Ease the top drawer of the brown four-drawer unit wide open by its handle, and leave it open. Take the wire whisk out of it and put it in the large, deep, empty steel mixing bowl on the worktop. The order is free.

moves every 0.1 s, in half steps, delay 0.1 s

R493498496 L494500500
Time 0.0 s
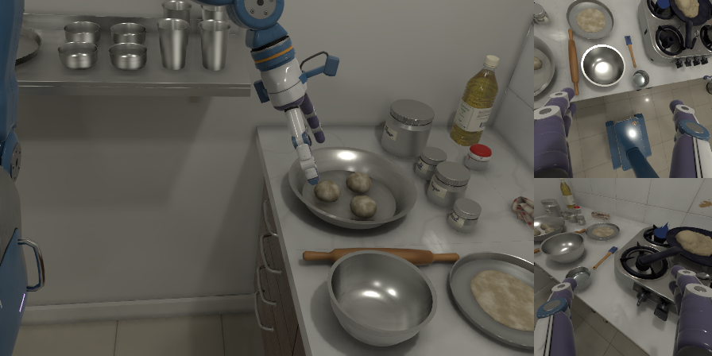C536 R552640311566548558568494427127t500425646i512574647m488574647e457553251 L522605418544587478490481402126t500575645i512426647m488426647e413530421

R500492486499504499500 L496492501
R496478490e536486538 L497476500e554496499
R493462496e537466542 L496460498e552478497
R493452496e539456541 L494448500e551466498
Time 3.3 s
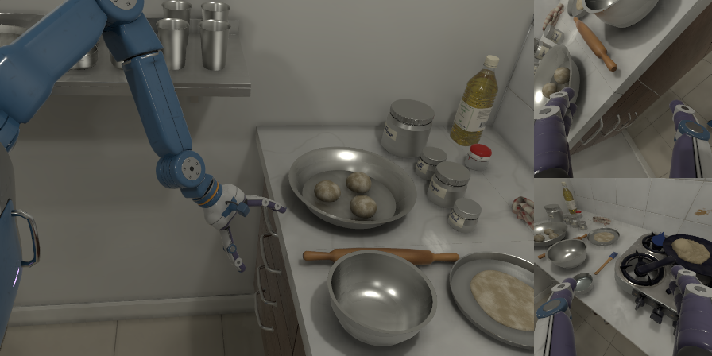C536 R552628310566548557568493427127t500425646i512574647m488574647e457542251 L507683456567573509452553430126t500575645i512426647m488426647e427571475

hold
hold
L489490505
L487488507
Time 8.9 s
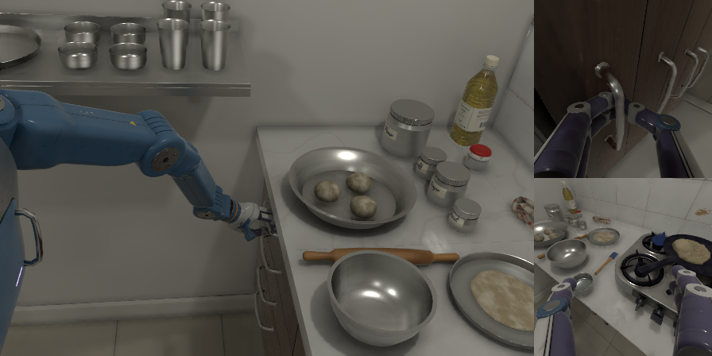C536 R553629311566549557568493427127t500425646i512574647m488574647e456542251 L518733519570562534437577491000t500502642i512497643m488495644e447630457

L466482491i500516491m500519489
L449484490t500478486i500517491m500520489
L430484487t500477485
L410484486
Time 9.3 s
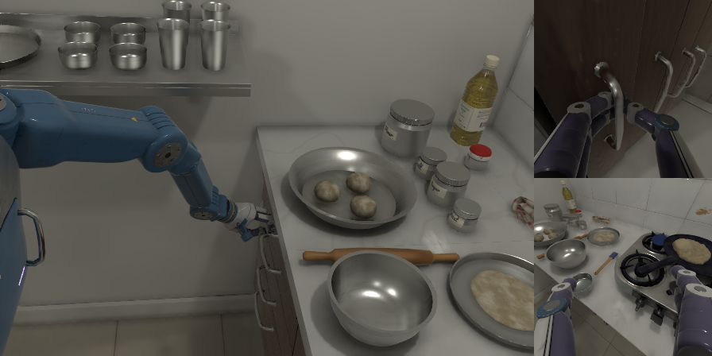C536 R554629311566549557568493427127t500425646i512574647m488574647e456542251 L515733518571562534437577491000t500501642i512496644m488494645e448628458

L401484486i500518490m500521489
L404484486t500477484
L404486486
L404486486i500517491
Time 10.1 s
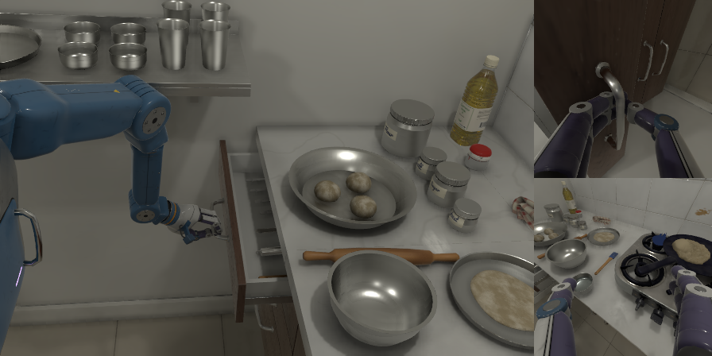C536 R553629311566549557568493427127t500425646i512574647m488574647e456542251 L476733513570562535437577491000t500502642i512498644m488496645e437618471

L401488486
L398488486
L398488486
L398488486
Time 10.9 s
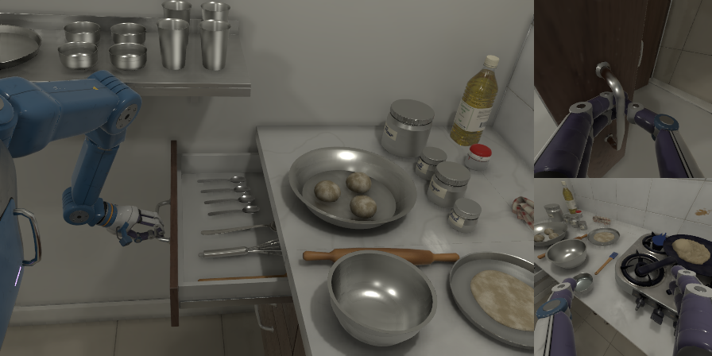C536 R553629311566549557568493427127t500425646i512574647m488574647e456542251 L439733507570562535437577491000t500502642i512498644m488496645e422622476

L398488486t500476484m500520489
L401488486
L401488486i500517490
L410488486t500487493i500509496m500510495
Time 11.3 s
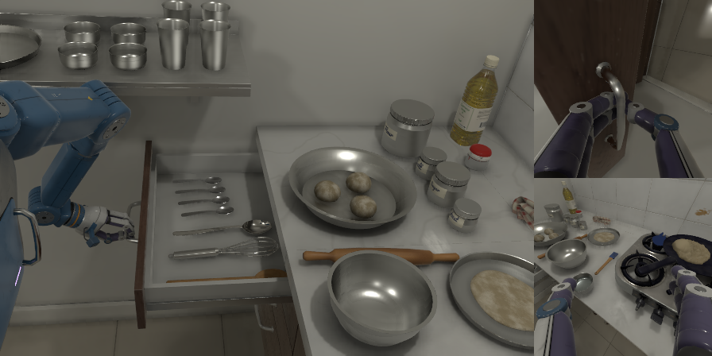C536 R553629311566549557568493427127t500425646i512574647m488574647e456542251 L423733505570562534437577491000t500503643i512499644m488496645e418626476

L422490488t500499500i500499500m500499500
L437490491t500501500i500497500m500497500
L451492495t500503499i500496500m500496500
L466494496t500509499i500489501m500490500
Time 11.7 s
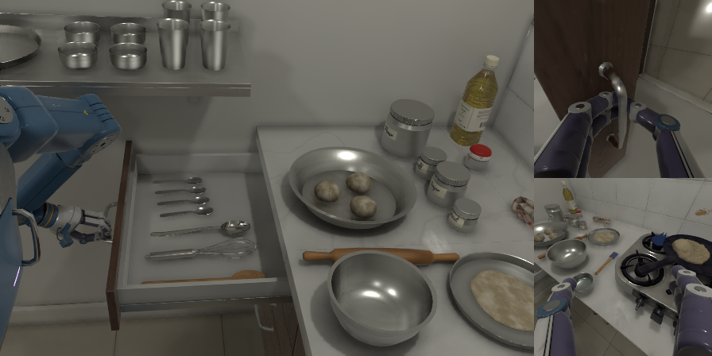C536 R552628310566548557568493427127t500425646i512574647m488574647e457542251 L409731503571562535437577491000t500509645i512495644m488493646e413634473

Lt500514499i500483501m500484500
Lt500515500i500482501m500484500
Lt500509501i500488501m500491501
Lt500502501i500497501m500498501
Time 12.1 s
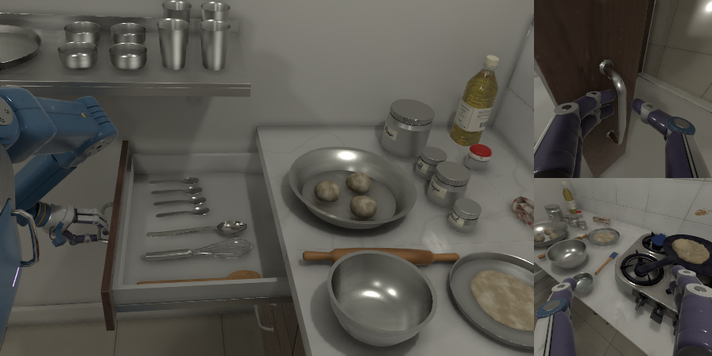C536 R552628310567548557568493427127t500425646i512574647m488574647e457542251 L407731503571562535437577491029t500523645i512477646m488477646e413634473

hold
L497504500m500502500
L497506500
L497506500i500501500
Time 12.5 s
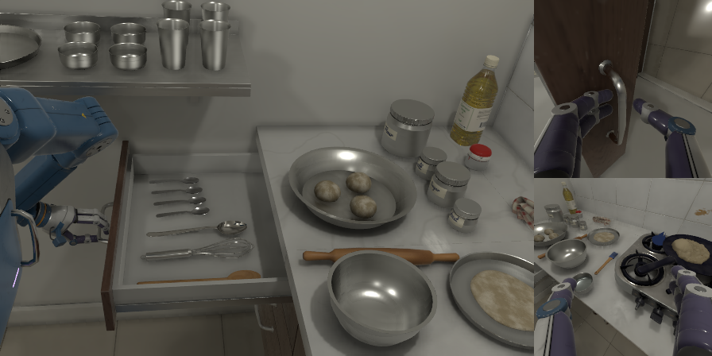C536 R552629310566548557568493427127t500425646i512574647m488574647e457542251 L407731502571562535437577491028t500522645i512478647m488478647e413634473

L497504500
hold
hold
L483490491t500508500i500492500m500493500
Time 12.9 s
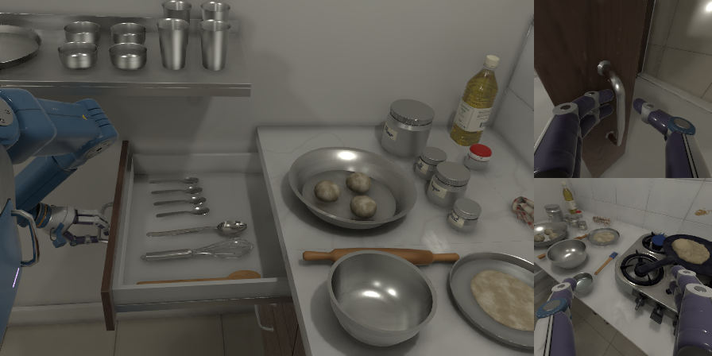C536 R552629310566548557568493427127t500425646i512574647m488574647e457542251 L407732502571562535437577491027t500522645i512479646m488478647e413635473

L474478481501496499500
L470464465503486497500
L476456451504476496500m500497500
L491454445504468496500
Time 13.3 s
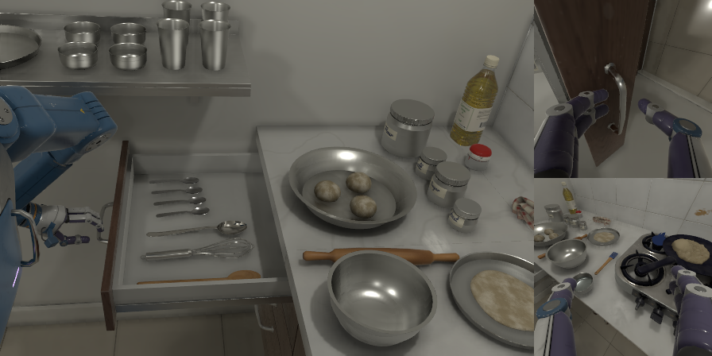C536 R552628310567548557568493427127t500425646i512574647m488574647e457542251 L403726497568561541438578488041t500530645i512472647m488472647e412632475

L507460446504466493500
L520462451504464493500
L525460451504464496500
L532456453504462496500
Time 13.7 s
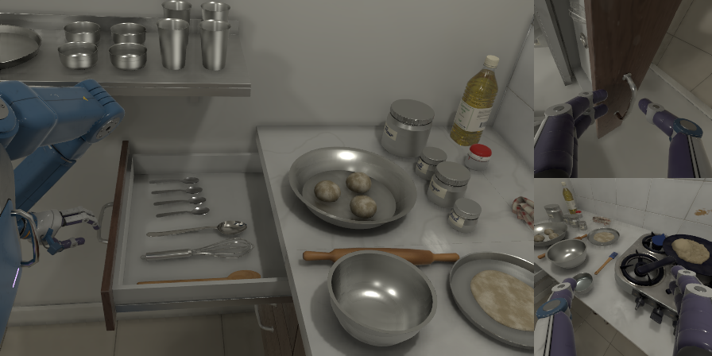C536 R552629310567548557568493427127t500425646i512574647m488574647e457542251 L406715486556557561446580474042t500530645i512471647m488471647e417625477

L535456456504464493500
L542456460503464492500
L549458462502464493500
L556462466497464494500
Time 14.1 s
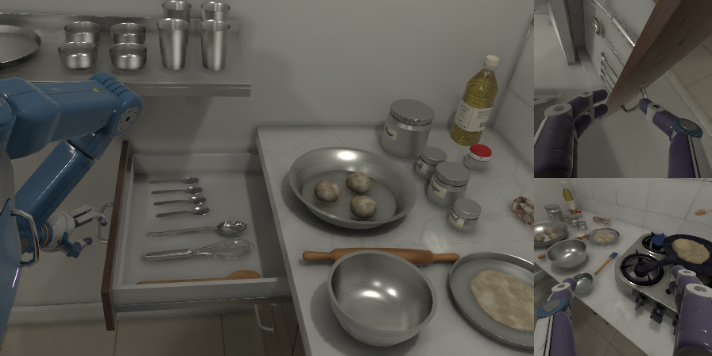C536 R552628310567548557568493427127t500425646i512574647m488574647e457542251 L413707479542554573457582464042t500530645i512471647m488471647e425621475

L563466470494464494500
L566480482489466491500
L564498495483470491500
L562514507479472492500
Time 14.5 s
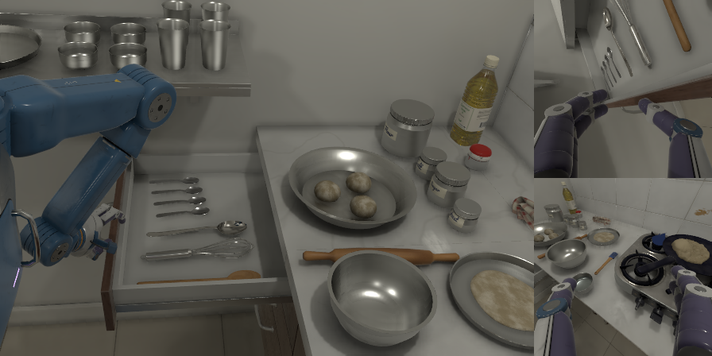C536 R553629310567548557568493427127t500425646i512574647m488574647e457542251 L426702474526557578471581450042t500530645i512471647m488471647e442612469

L560524514476474492500
L555528520473476492500
L550528521470478492500
L545528524470478492500
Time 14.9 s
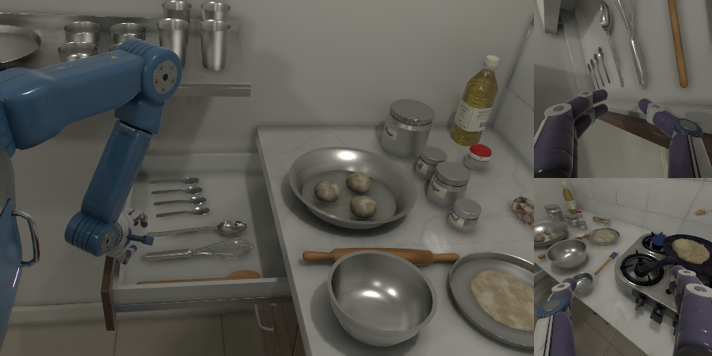C536 R552629310566548557568493427127t500425646i512574647m488574647e457542251 L440708477514571569488570430043t500530645i512471647m488471647e442596471

L540530525470478492500
L539530526469480494500
L539528529468480492500
L535528531470482492500
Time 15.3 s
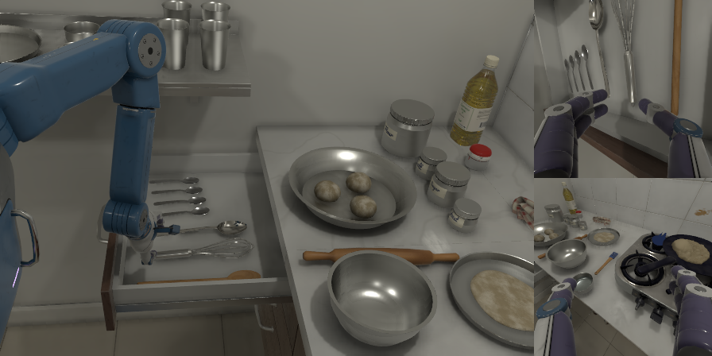C536 R552628310566548557568493427127t500425646i512574647m488574647e457542251 L448715481509582556502556417043t500530645i512471647m488471647e437591474

L530526529473482492500
L521524525479486495500
L515520522486492497500
L504510513493498498500
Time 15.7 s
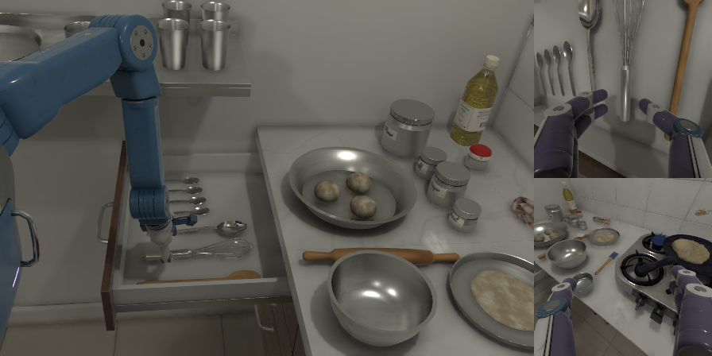C536 R552628310566548557568493427127t500425646i512574647m488574647e457542251 L455721486507590542514541410043t500530645i512471647m488471647e432589476

hold
hold
hold
L491498503
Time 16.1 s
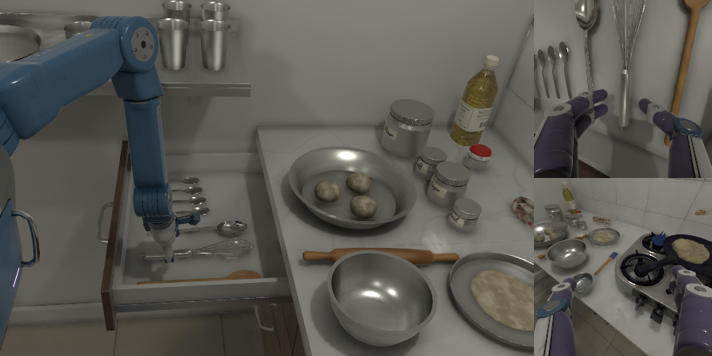C536 R552628310567548557568493427127t500425646i512574647m488574647e457542251 L456722487508591541515539409043t500530645i512471647m488471647e433590476

L491500503t500495500i500505500m500504500
L493516507494500500500t500492498i500506499m500507499
L491534511490500498500t500496500i500504500m500504500
L493542515490500498500t500490497i500508498m500508498
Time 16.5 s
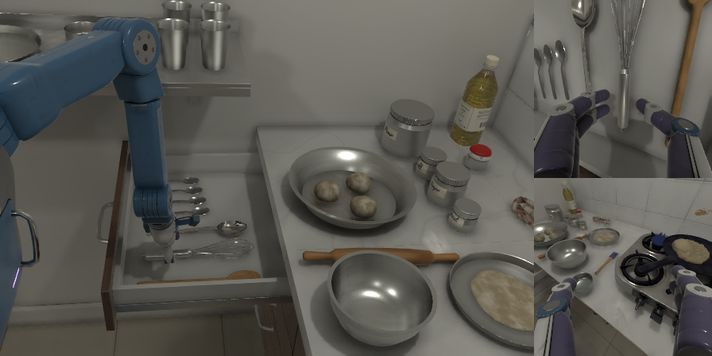C536 R552628310566548557568493427127t500425646i512574647m488574647e457542251 L456726488509592537515536408032t500524645i512475646m488476646e435592475

L494542514493502498500t500501501i500499500m500501500
L495536513i500499500m500499500
L496530510i500497501
L496516507
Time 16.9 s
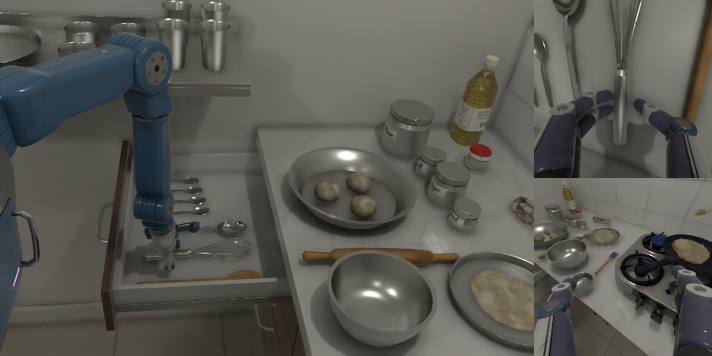C536 R552628310567548557568493427127t500425646i512574647m488574647e457542251 L456733489510594534515532407027t500520643i512476646m488477646e440598472

Lt500500502i500504500m500504500
Li500504500m500504500
Lt500501502i500504500m500504500
Lt500501503i500504501m500504501
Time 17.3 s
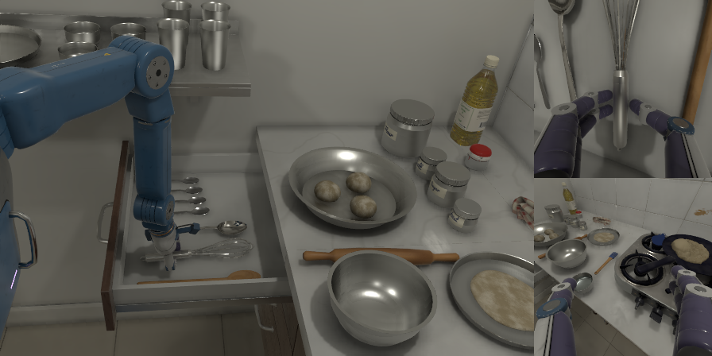C536 R552628310567548557568493427127t500425646i512574647m488574647e457542251 L456734489510594533515532406020t500516643i512478646m488479646e441598472

Lt500506503i500499500m500504500
Lt500506503i500501500m500501500
Lt500495499i500510497m500509497
Lt500483493i500519493m500517493
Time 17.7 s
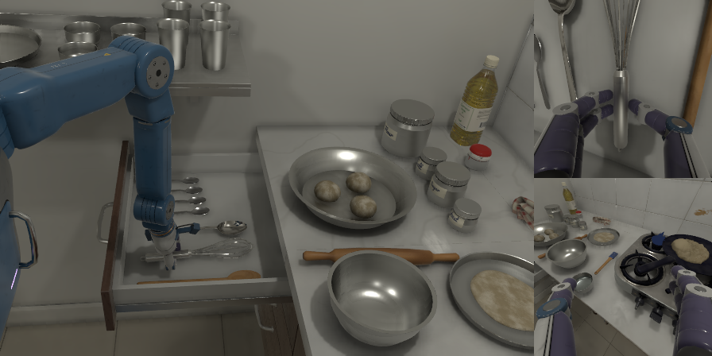C536 R552628309567548557568493427127t500425646i512574647m488574647e457542251 L456734489510594534515532406019t500515643i512479647m488481647e441598472

Lt500475487i500524490m500524489
hold
L494494508t500476488i500524490m500523490
L494478508
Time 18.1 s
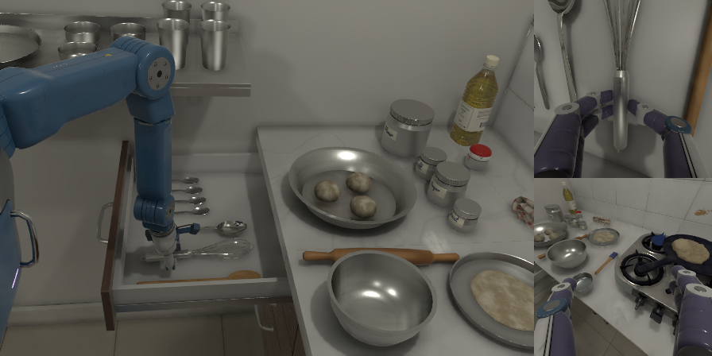C536 R552629310566548557568493427127t500425646i512574647m488574647e457542251 L456734490510594534515532407014t500513642i512482646m488483646e441598472

L501456501t500478489i500522491m500522491
L510436488t500483493i500517494m500517494
L517434481t500482492
L516446482t500479489i500519492m500519492
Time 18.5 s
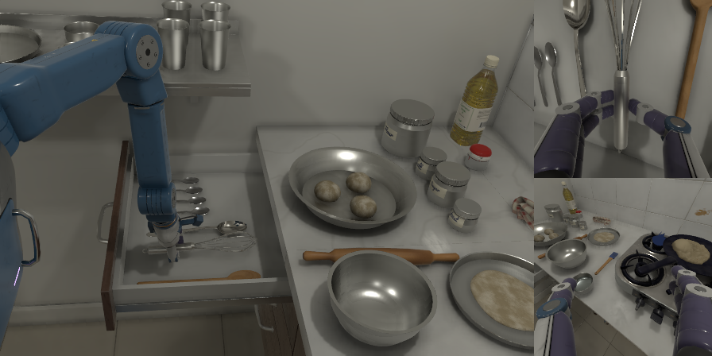C536 R552628310566548557568493427127t500425646i512574647m488574647e457542251 L459725488510593534515533407015t500514643i512482646m488483646e435592475

L509468489t500475486i500521491m500521491
L501484499t500474485i500522490m500522490
Lt500473485i500523490m500523490
hold
